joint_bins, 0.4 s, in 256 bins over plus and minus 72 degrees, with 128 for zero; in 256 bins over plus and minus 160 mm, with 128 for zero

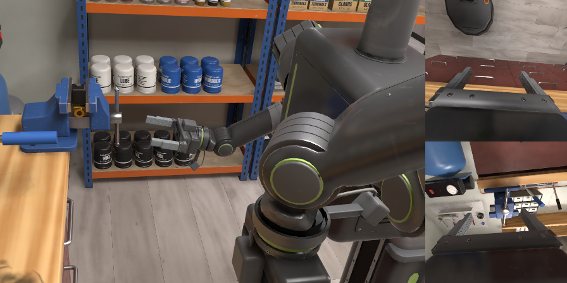R joints -38 42 96 34 44 7, 336 -491 867, 98 0 21, 0 100 0, 110. L joints -1 145 138 -47 52 -147, 311 320 1107, 0 0 -100, 0 100 0, 110. Torso joints 698. Camera 481 629 1531, -23 -82 -52, -97 21 10

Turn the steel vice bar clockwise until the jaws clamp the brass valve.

done
